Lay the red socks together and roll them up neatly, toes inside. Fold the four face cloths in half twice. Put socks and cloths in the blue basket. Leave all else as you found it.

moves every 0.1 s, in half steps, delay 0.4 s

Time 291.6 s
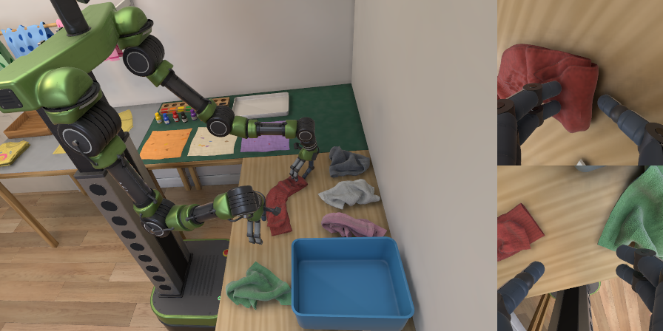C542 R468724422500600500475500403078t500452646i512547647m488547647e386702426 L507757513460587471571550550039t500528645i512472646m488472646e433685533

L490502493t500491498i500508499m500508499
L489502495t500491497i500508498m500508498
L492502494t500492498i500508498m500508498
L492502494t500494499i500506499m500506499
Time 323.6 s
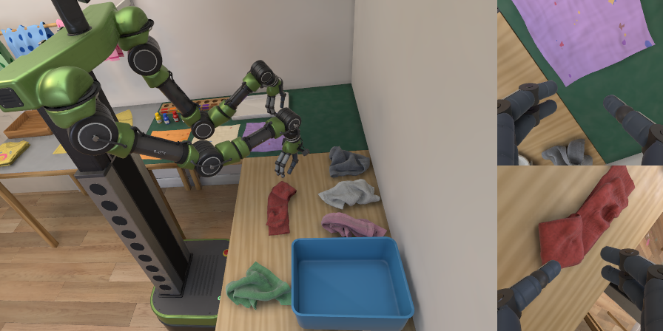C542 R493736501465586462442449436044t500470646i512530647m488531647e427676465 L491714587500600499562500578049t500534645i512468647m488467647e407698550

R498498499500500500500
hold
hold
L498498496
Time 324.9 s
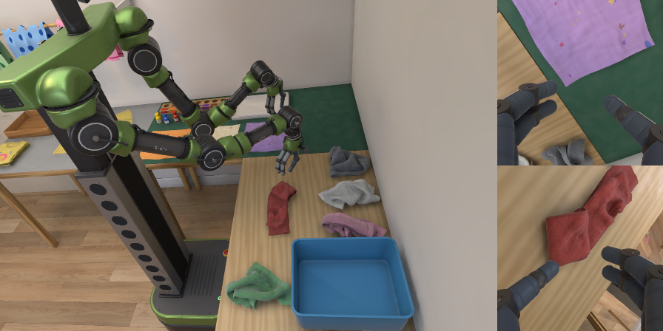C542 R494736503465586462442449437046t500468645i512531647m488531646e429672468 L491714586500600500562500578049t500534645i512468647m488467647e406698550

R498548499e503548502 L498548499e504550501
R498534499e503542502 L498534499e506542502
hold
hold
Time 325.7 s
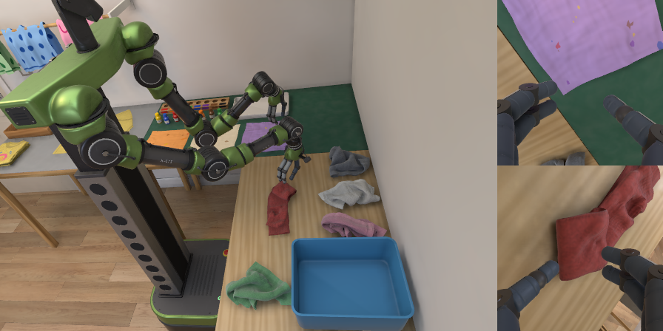C542 R494748503465586462442449437046t500468645i512531647m488531646e429685468 L491727586500600500562500578049t500534645i512468647m488467647e407711550

R498510496
R496520495
R495528494
R495526494
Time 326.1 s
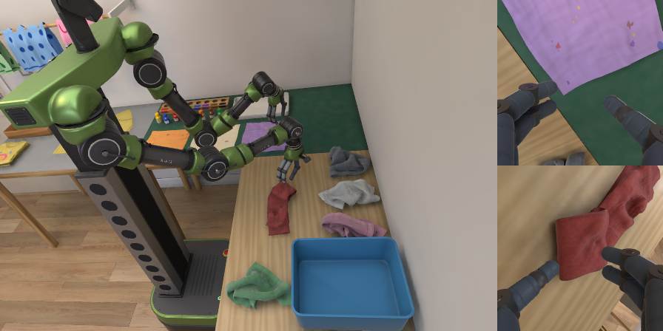C542 R494748503465586462442449437046t500468645i512531647m488531646e429685468 L491727586500600500562500578049t500534645i512468647m488467647e406711550

R495524494
R496520495
R495516497
R495512497
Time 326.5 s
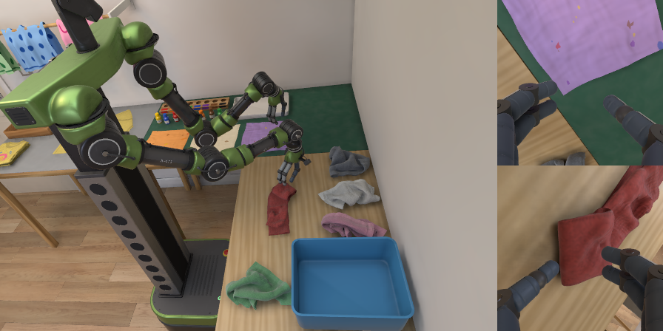C542 R493752503465586462442449437046t500468645i512531647m488531646e429685468 L491727586500600500562500578049t500534645i512468647m488467647e406711550

R497508498500498500500
R497506498
hold
hold
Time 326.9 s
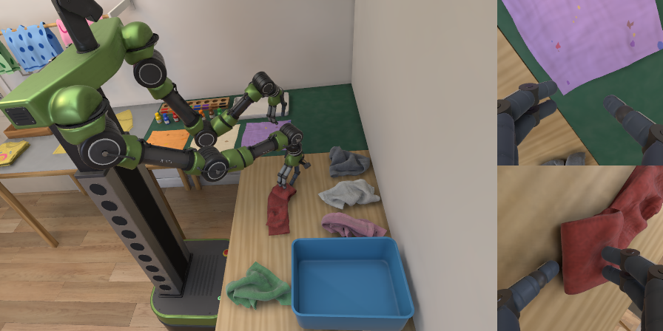C542 R493756502465586462442449437046t500468645i512531647m488531646e429685467 L491727586500600500562500578049t500534645i512468647m488467647e406711550

hold
R495502494502500497500t500501500i500499500
R491504492506500495500t500503500i500497500m500497500
R489504488507500493500t500504500
R489504488507500493500i500497500m500497500
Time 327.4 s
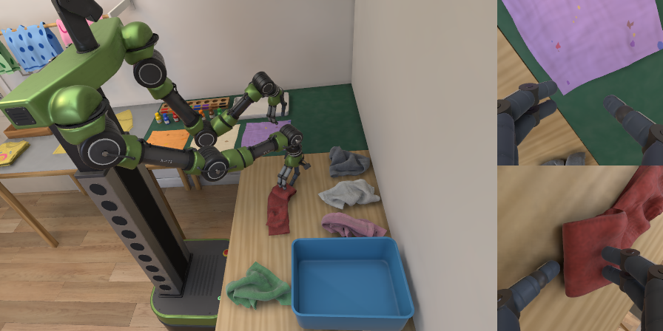C542 R493757502465586462442449437045t500469645i512531647m488531646e429685468 L491727586500600500562500578049t500534645i512468647m488467647e406711550

R490504490t500503499i500496499m500496499
R491502492t500503499
R493502493t500503500i500497500m500497500
R493502493i500498500m500498500
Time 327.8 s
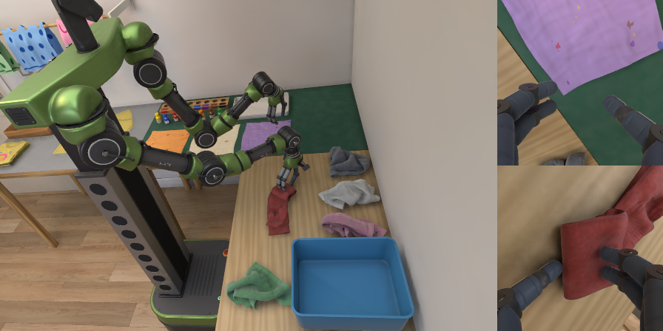C542 R492758501468588465441453435039t500473645i512529647m488529646e426689465 L491727586500600500562500578049t500534645i512468647m488467647e406711550

R493502493i500498500m500498500
R493504493t500502500i500497500m500497500
R493504493
R493504493t500502500
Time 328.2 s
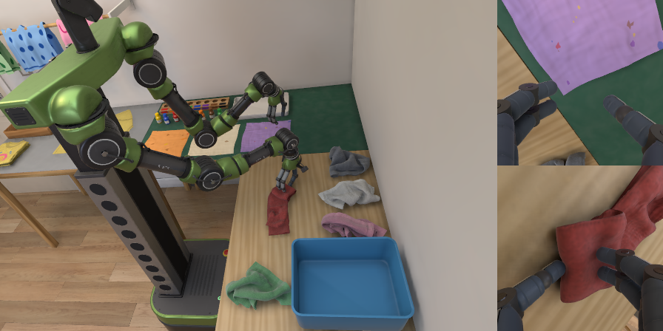C542 R491758500469589466440454434032t500476644i512525646m488526646e424692463 L491727586500600500562500578049t500534645i512468647m488467647e406711550

R493504493i500498500m500498500
Rt500501500i500498500m500498500
Rt500501500i500498500m500498500
Ri500498500m500498500
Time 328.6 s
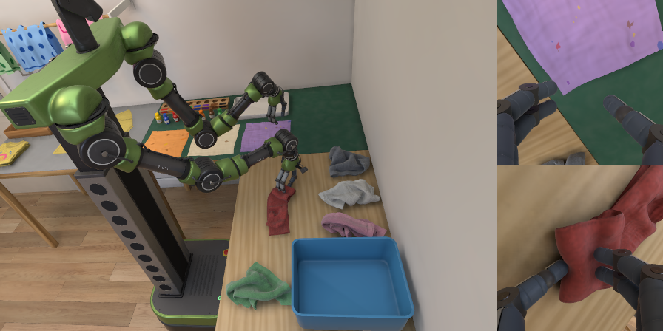C542 R490759500470589466440454434027t500479644i512523646m488523646e423693463 L491727586500600500562500578049t500534645i512468647m488467647e406711550

R495502497i500498500m500498500
Rt500501501
Ri500498500m500498500
hold
Rt500501500i500497500m500497500
Rt500501500
hold
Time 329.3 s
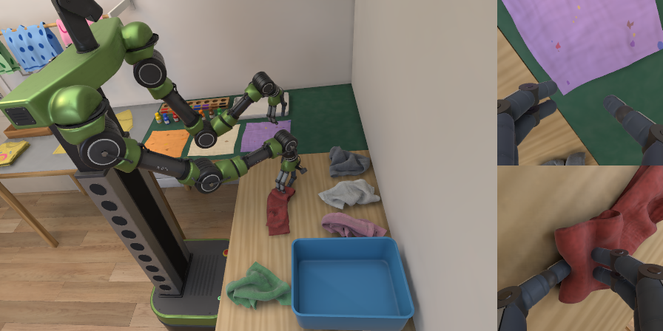C542 R490759499469589466440454434021t500482644i512520646m488520646e422693462 L491727586500600500562500578049t500534645i512468647m488467647e406711550

Rt500502500i500498499m500498499
Ri500498499m500498499
hold
Ri500498500m500498500
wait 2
R498498503504500498500t500501500
R499498512505498496500
R499496519506496495500m500498500
R498494523506496495500t500502500i500497500
R499494526507496493500i500497499m500497499
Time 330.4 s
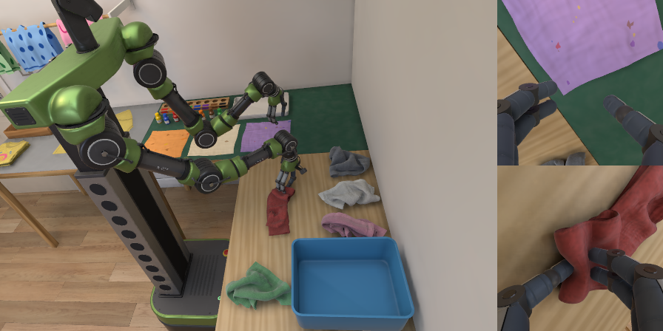C542 R490759499469589466440454434016t500484644i512517646m488517646e422693462 L491727586500600500562500578049t500534645i512468647m488467647e406711550

R499494529507496493500
R501494530509496494500t500502499i500497499m500497499
R500494532509496494500
R500494532510494492500
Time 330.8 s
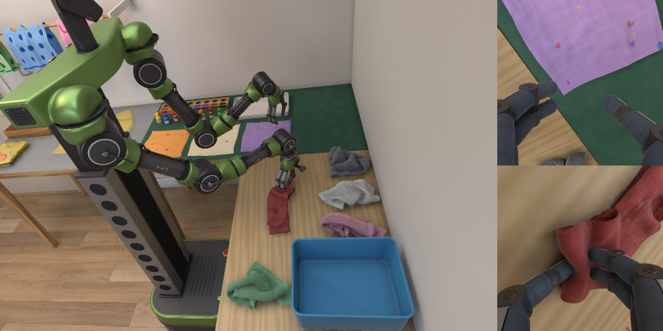C542 R490759502472591469440458432015t500485644i512517646m488517646e421694462 L491727586500600500562500578049t500534645i512468647m488467647e406711550

R498494530508494491500
R498494530508494491500
R499494529509496494500
R501494527509496494500
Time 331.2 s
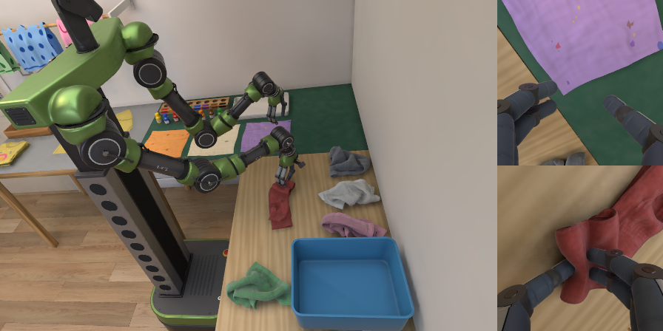C542 R490758508477593473440464428013t500486644i512515646m488516646e420694464 L491727586500600500562500578049t500534645i512468647m488467647e406711550

R501494527509496494500
R500494524506496495500
R498496520506496495500
R498496513
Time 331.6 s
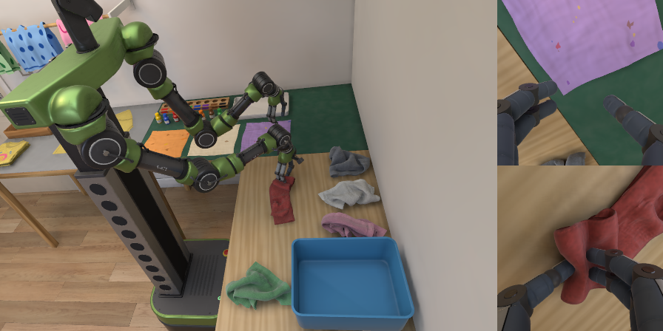C542 R491757514482595477441470425012t500486644i512515646m488516646e419694465 L491727586500600500562500578049t500534645i512468647m488467647e406711550

hold
hold
hold
hold
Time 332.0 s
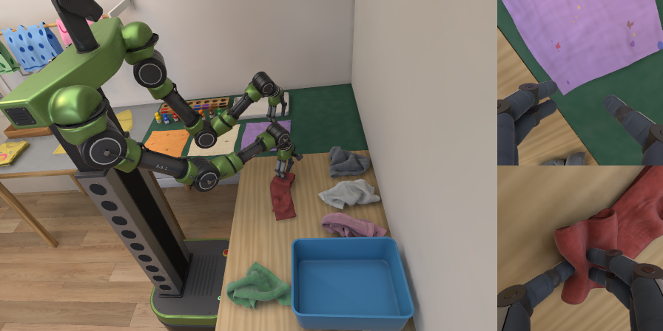C542 R491757518485597480442475422012t500486644i512515646m488515646e419694465 L491727586500600500562500578049t500534645i512468647m488467647e406711550

hold
R498498496
R499498494
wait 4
R497488498509496494500
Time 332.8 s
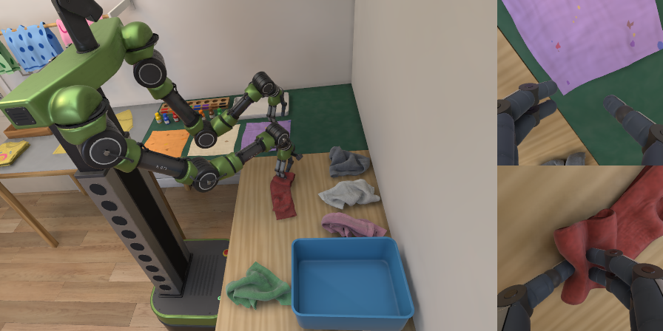C542 R491757518486597481443476422012t500486644i512515646m488515646e418695465 L491727586500600500562500578049t500534645i512468647m488467647e406711550

R496480495518492488500
R494474491524490483500
R494474488525488481500
R493474485526486484500
R494474481527484485500
R493476478528482488500
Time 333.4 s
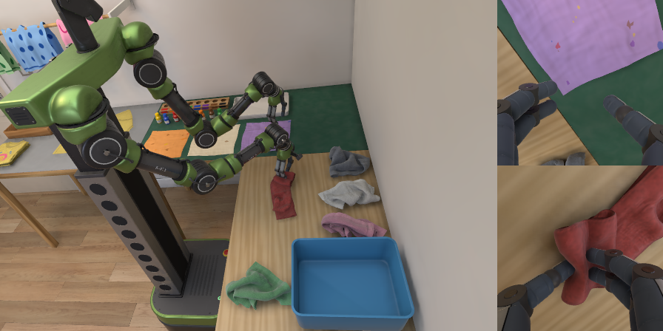C542 R491755518489598485443481420012t500486644i512515646m488515646e416697463 L491727586500600500562500578049t500534645i512468647m488467647e406711550

R493476475528480488500
R492478473526480487500
R492482470526480487500
R492486470528480488500
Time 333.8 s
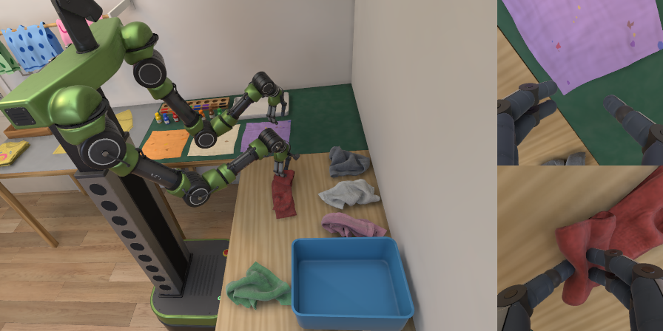C542 R491751517500600500449500414012t500486644i512515646m488515646e409704456 L491727586500600500562500578049t500534645i512468647m488467647e406711550

R492490470528480488500
R492496470527480489500
R492500470527480492500
R493504471526480494500
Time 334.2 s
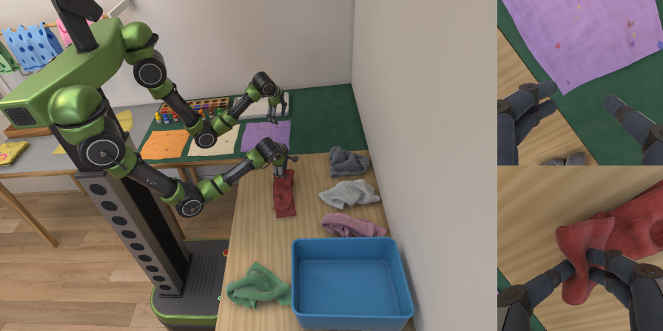C542 R490747513507598517461518410012t500486644i512515646m488515646e403708448 L491727586500600500562500578049t500534645i512468647m488467647e407711550

R493506471528480495500
R493508471528480495500t500501500
R492510470528480495500
R493510471526480494500
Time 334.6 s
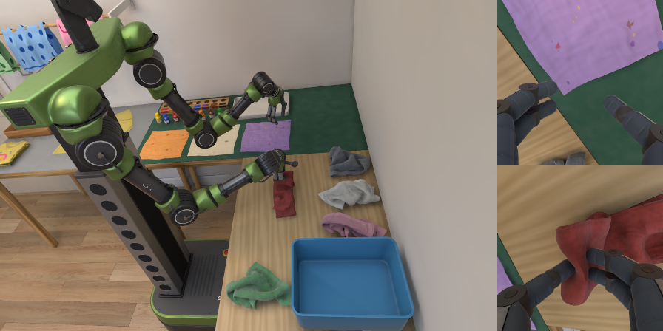C542 R489746508510594534473535410012t500486644i512515646m488515646e399711442 L491727586500600500562500578049t500534645i512468647m488467647e407711550

R493512471526480494500
R493512471527482497500
R495514472526484498500
R494518474524484500500
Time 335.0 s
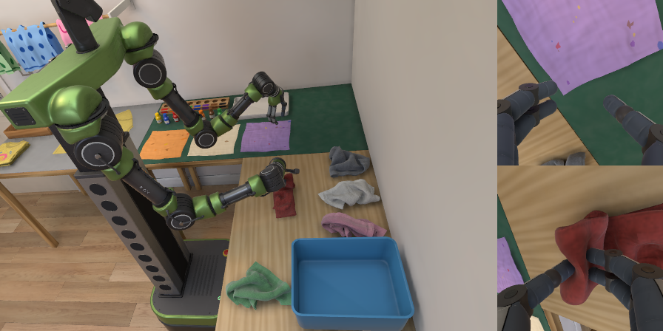C542 R488747504507586550485550415012t500486644i512514646m488515646e398711438 L491727586500600500562500578049t500534645i512468647m488467647e407711550

R494520474524484500500
R496522475524484500500
R494522477523486502500
R496514485516490501500
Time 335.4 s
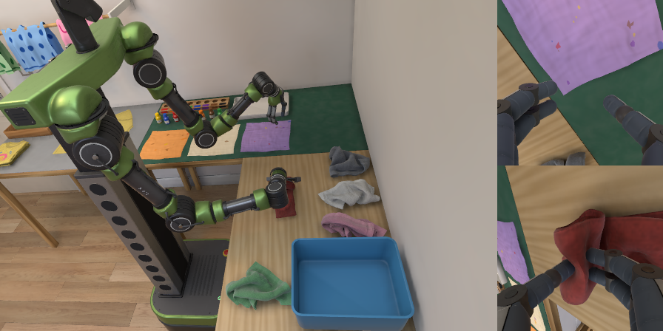C542 R487750499503577563496564423012t500486644i512514646m488515646e399711436 L491727586500600500562500578049t500534645i512468647m488467647e407711550

R497506491
hold
R498498499501500498500
R497498500
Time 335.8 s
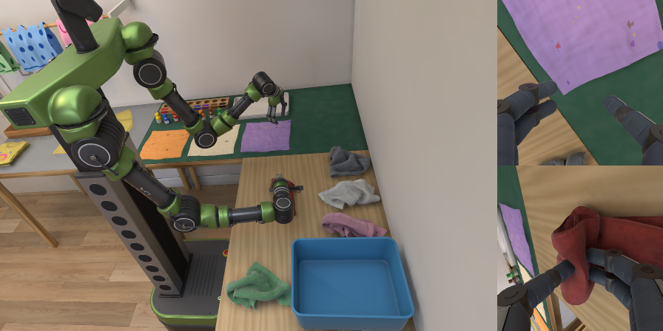C542 R486753495497567574503574433012t500486644i512514646m488515646e404709434 L491727586500600500562500578049t500534645i512468647m488467647e407711550

hold
hold
hold
R498496499496500499500
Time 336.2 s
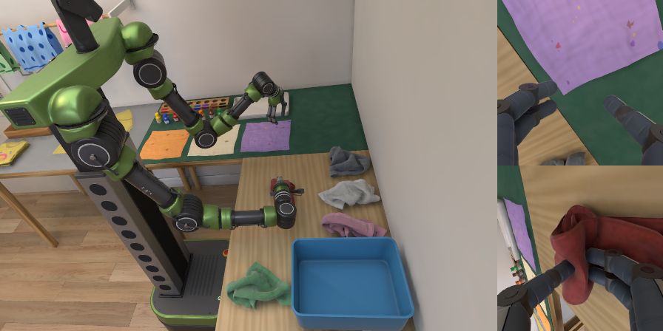C542 R486754494495564577504577436011t500486644i512514646m488515646e406708434 L491727586500600500562500578049t500534645i512468647m488467647e406711550

R498492496491500499500t500495501i500505501m500504501
R498490496488500499500t500487501i500512501m500512501
R499490494488500499500t500483501i500516501m500515501
R499492494484500499500m500512500
R499494494478500500500m500507500
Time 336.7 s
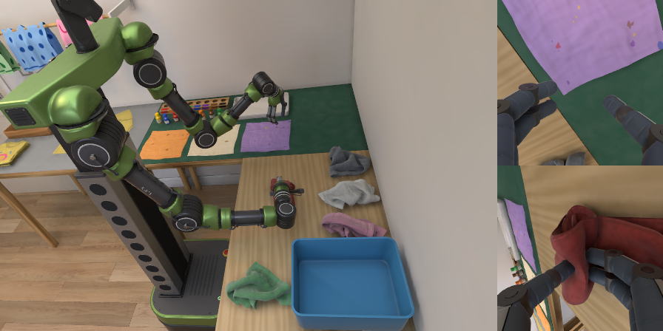C542 R486754494495564576504576436011t500486644i512514646m488515646e406709434 L491727586500600500562500578049t500534645i512468647m488467647e407711550

R499496494474498499500
R499496492474498499500
R499496492475498497500
R499496492472498498500
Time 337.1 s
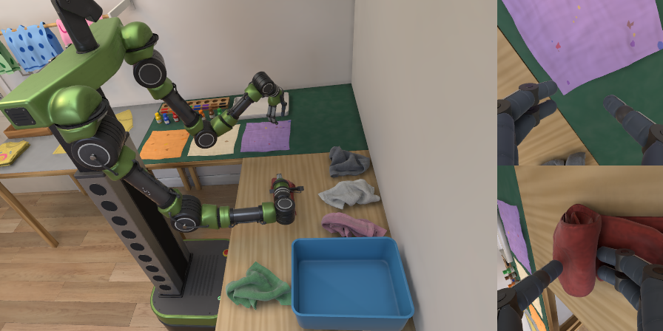C542 R486753494496570571505571430040t500471645i512528647m488528647e405709434 L491727586500600500562500578049t500534645i512468647m488467647e407711550

R499496492471498497500
R499498492468500497500
R499500492468500497500
R499504492465500498500
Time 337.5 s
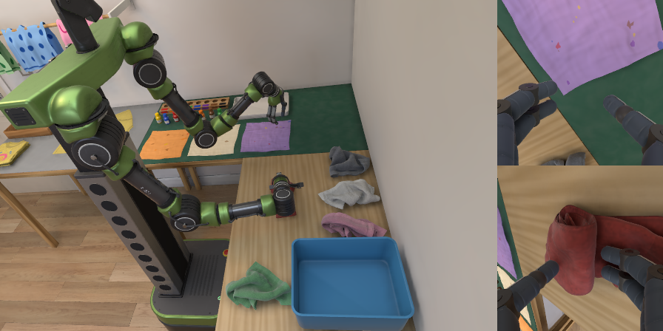C542 R486753492496580559506560420045t500468645i512531647m488530647e404709435 L491727586500600500562500578049t500534645i512468647m488467647e407711550

R499504492465500498500
R499506494465500498500
R499504494466500496500
R500502497468500497500
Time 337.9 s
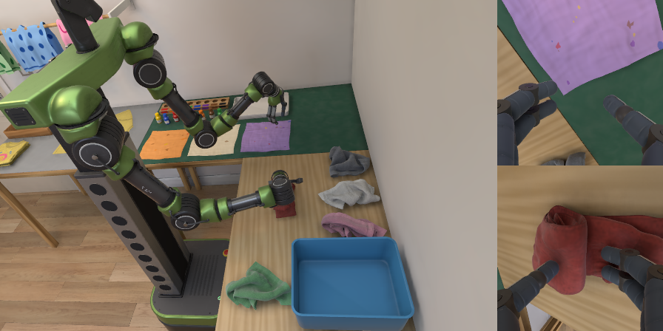C542 R486753491497590543507544410045t500468645i512531647m488530647e404709436 L491727586500600500562500578049t500534645i512468647m488467647e407711550

R500500497478500497500
R498498499
hold
hold
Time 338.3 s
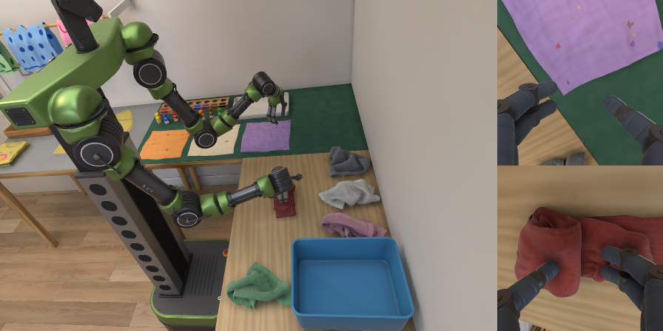C542 R486754489498597524508524403045t500468645i512531647m488530647e405709439 L491727586500600500562500578049t500534645i512468647m488467647e407711550

hold
hold
hold
R497500500
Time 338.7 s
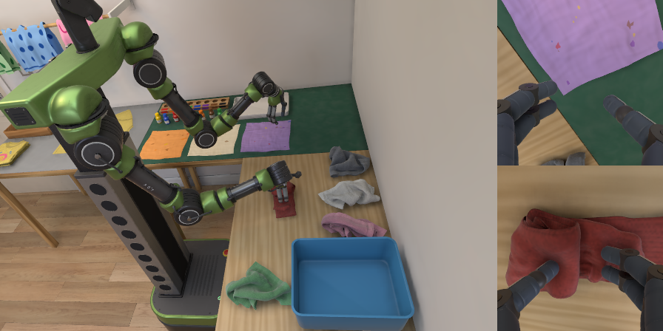C542 R486754489499599514508514401045t500468645i512531647m488530647e405708441 L491727586500600500562500578049t500534645i512468647m488467647e407711550

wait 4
R498486499496502499500m500501500
R498472499493504500500t500499500i500501500
R498464499490506500500
R498464499488506499500m500501500
R497472500488506499500
R497478500488506499500t500499500i500501500m500501500
